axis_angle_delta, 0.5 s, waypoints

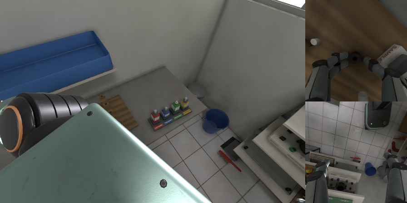R 374 -403 368, 0 0 -100, 0 100 0, 126, tips 0 -75 146, 12 74 147, -12 74 147. L 130 574 35, 3 1 -100, -96 -29 -3, 36, tips 0 27 145, 12 -27 146, -12 -26 146. Base. Head 40 55. Camera 106 47 875, 44 37 -82, 64 -77 0

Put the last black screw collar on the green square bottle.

right position: 0.0 0.0 0.0; index: 0.0 0.0 0.0; middle: 0.0 0.0 0.0
left position: 0.0 -0.1 -1.0; rotation: 0.97 0.13 -0.21 0.1; gripper: 3.6; thumb: 0.0 0.0 0.0; index: 0.0 0.1 0.0; middle: 0.0 0.1 0.0
head: -0.1 0.0
